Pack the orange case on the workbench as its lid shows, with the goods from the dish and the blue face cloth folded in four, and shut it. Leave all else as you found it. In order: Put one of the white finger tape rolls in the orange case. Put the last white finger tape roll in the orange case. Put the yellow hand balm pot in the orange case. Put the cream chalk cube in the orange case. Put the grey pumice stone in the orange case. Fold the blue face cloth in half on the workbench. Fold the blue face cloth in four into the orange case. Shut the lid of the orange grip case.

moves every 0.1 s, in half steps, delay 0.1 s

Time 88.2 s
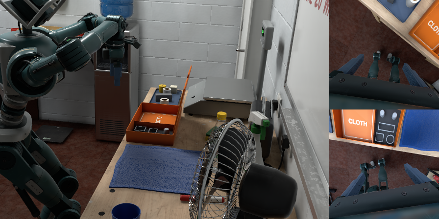C522 R457625628501600500524500403110e431584557 L450643707500600499524499403110e411599771

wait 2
L497502496496498503500
L494502489492496503500
L489502481487494506500
L486502474479492509500e495506507
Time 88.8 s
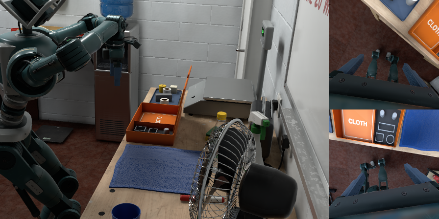C522 R457625628501600500524500403110e431584557 L450643706498600495526496404110e411600771

L484502468473490512500e491508511
L480498460468486514500e491510511
L477492453464482519500e492516513
L477484449459480524500e492520513
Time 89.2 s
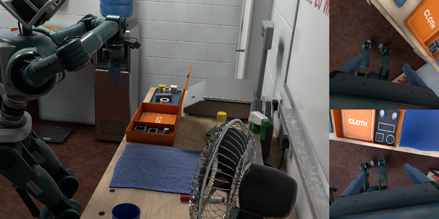C522 R457625628501600500524500403110e431584557 L446643698490596475536480409110e409601773

L480474444455476526500e488518516
L484464442450470531500e484520518
L488452443446466536500e483524521
L497438448445462538500e479526523
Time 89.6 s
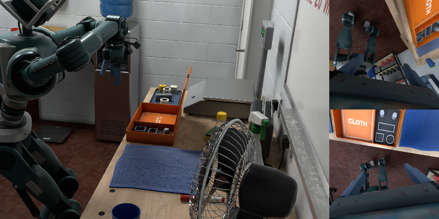C522 R457625628501600500524500403110e431584557 L442637686480578441558461429110e407605777

L508426455443456544500e479524521
L521416465440454551500e477526521
L540408480439450555500e475528522
L557406500438448561500e473532522
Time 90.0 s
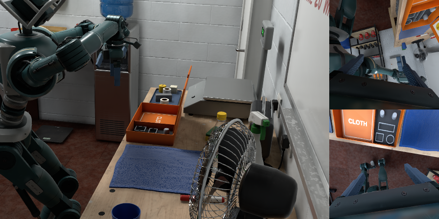C522 R457625628501600500524500403110e431584557 L444623678483545412585462464110e403610781

L574408522436446567500e468528520
L591418544437444571500e467528523
L604436567438444575500e465526523
L611456590436444579500e466526519
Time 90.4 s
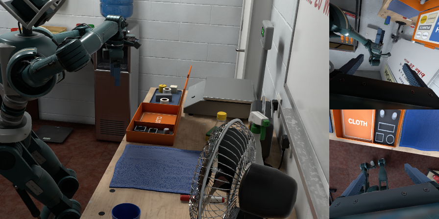C522 R457625628501600500524500403110e431584558 L459604682511499401599503511110e397616786

L614482612437444583500e462526519
L611508630439444585500e458522520
L599534646441442585500e454514520
L580552657447440582500
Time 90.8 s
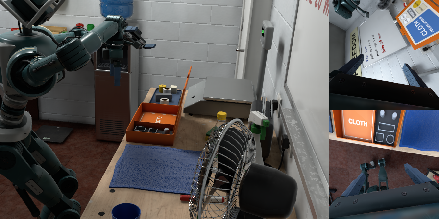C522 R457625628501600500524500403110e432583557 L485600709563478425561574529110e389621790

L557566664453438581500
L528570662456440577500e442486520
L500574649454444575500e448490515
L478578632447446574500e449492513
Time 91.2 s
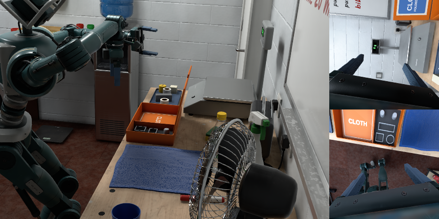C522 R457625628501600500524500403110e431584557 L495614743593505464498600510110e377619794

L461578614439444571500e455492510
L447578598434442565500
L437572583435440559500
L431566570439440555500
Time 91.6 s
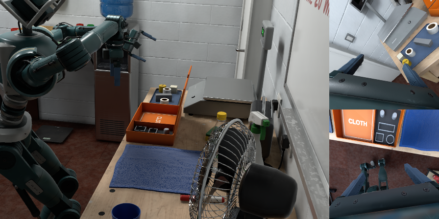C522 R457625628501600500524500403110e432584557 L486631766590543491457579457110e367618796

L425560557444440550500
L422552547450442545500
L423544539457444540500
L427536530462446535500
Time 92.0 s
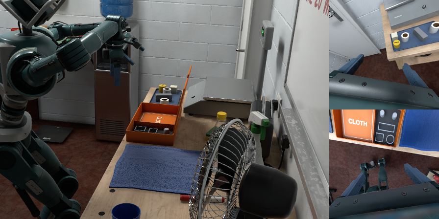C522 R457625628501600500524500403110e432584557 L469643777570571502465538414110e360617797

L433530523468448531500
L436524519474454528500
L442518516477458525500
L449514513481462521500
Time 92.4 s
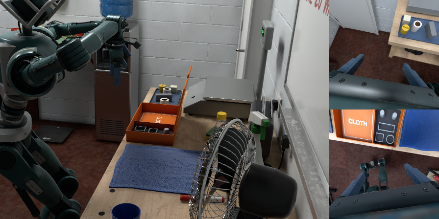C522 R457625628501600500524500403110e432584557 L455649782551586507493512401110e356617797

L455510510486466518500
L461508507490472515500
L469506506492478513500
L476506505493482509500
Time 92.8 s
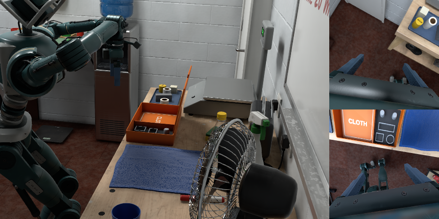C522 R457625628501600500524500403110e432584557 L446651784538592508516502401110e354616797

L484504504495488507500
L490502501497494505500
hold
hold
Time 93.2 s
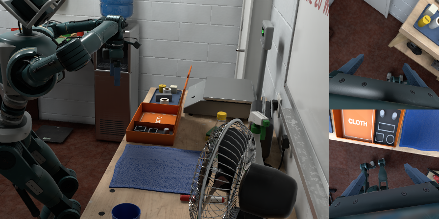C522 R457625628501600500524500403110e432584557 L443651785533594508524500403110e353616797

hold
B500499499
B501496496
B502491491
B504485486
B505480482
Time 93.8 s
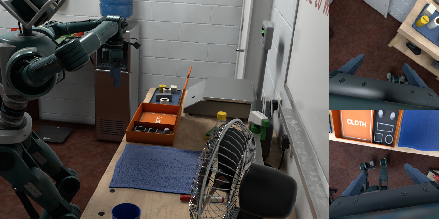C522 R457625625501600500523499403110e431583555 L445651783534594507522500402110e355616796

B506476478
B506472473
B507469470
B508466468
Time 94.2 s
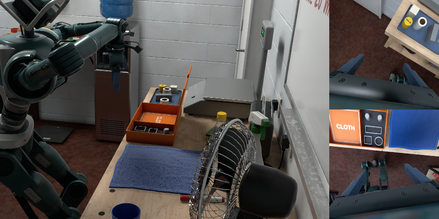C522 R459625610501600500516499401110e429583542 L457651768534594505516500401110e368616786

B508464466
B508463464
B508462463
B509462464
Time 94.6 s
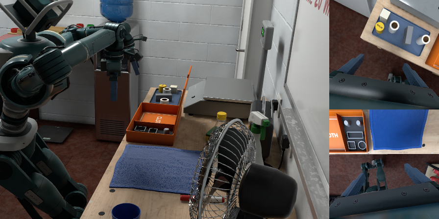C522 R460625586501600500506500400110e423584521 L474651743534594502506500400110e388616771

B508463465
B508465466
B507467468
B507470471
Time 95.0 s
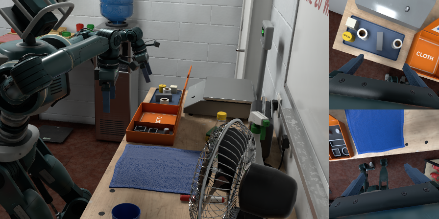C522 R458625560501600500496500400110e415584500 L489651715534594498495500400110e406616752

B506473475
B506477479
B504482483
B503487487
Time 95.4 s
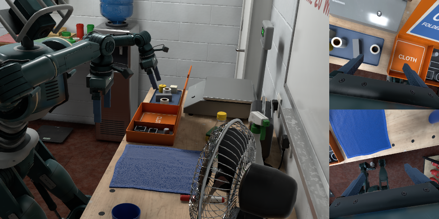C522 R456625542501600500488500401110e407584485 L498651694534594496488500401110e418616737

B502492492
hold
hold
hold
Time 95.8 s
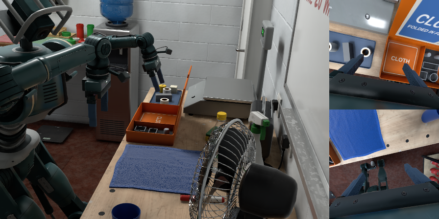C522 R454625536501600500485500401110e405584481 L501651687534594495485500401110e422616732

hold
hold
E503500
E521502
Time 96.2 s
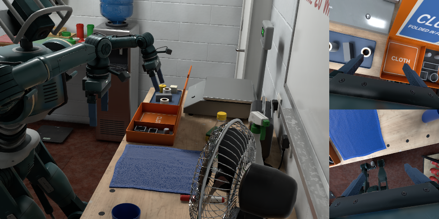C522 R454625536501600499485500401110e405584481 L501651687534594495485500401110e422616733

E551505
E585508
E611510
E621511
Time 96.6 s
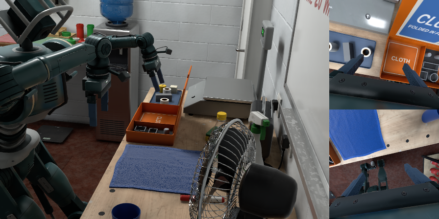C522 R454625536501600499485500401110e405584481 L501651687534594495485500401110e422616732

E613510
E588508
hold
hold
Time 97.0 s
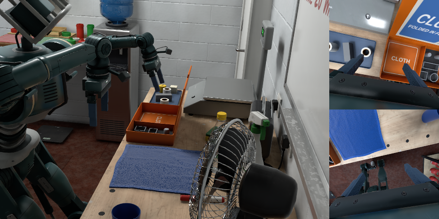C522 R454625536501600499485500401110e405584481 L501651687534594495485500401110e422616732

hold
hold
hold
hold
hold
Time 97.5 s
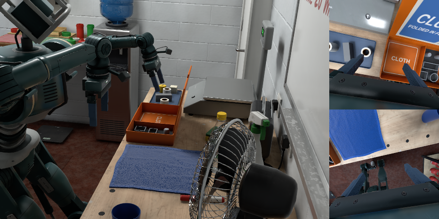C522 R454625536501600499485500401110e405584481 L501651687534594495485500401110e422616732

L507508514502500502460
L514516532501500506460
L520530549502500511460
L526540561501500513460
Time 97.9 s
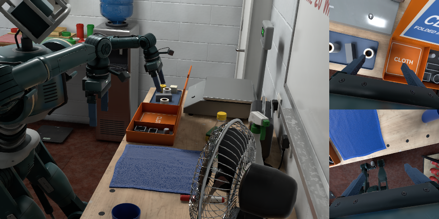C522 R454625536501600499485500401110e405584481 L503654692531595495485500401096e422616732

L526552559502500511463
L524556550503500507500
L517548536
L508536520
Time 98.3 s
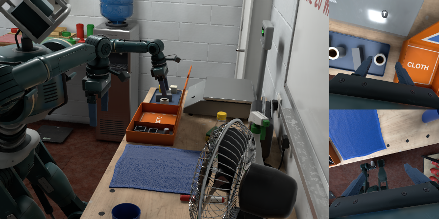C522 R454625536501600499485500401110e405584481 L508664703524597496485500401060e424618732

L503520507
L502506502500498500500
L500500500
hold
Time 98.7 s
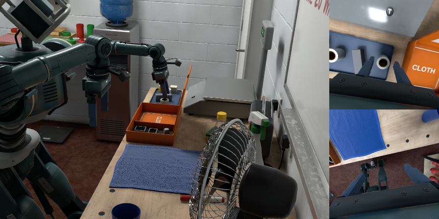C522 R454625536501600499485500401110e405584481 L509668705524597497486500401054e424619731

L500500500
hold
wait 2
L491514502
L483530503
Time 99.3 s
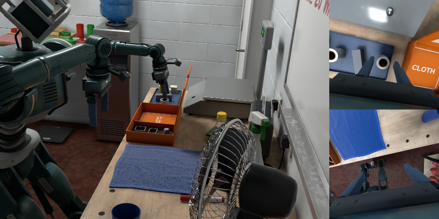C522 R454625536501600499485500401110e405584481 L509668705524597497486500401054e424619731

L485538503
L494536501500502502500
L500524500
L500510500500500500500
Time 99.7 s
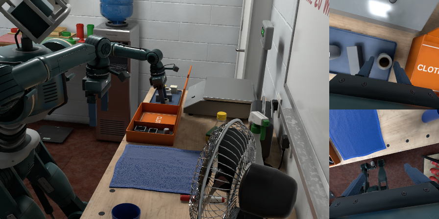C522 R454625536501600499485500401110e405584481 L506676705524597496485500401054e422619732

L500500500
L500498500500500500480
hold
hold
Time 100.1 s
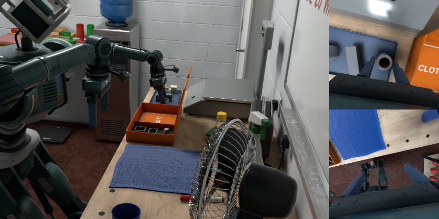C522 R454625536501600499485500401110e405584481 L506676705524597496485500401045e422620732

hold
L500496500
L500476500
L501450496
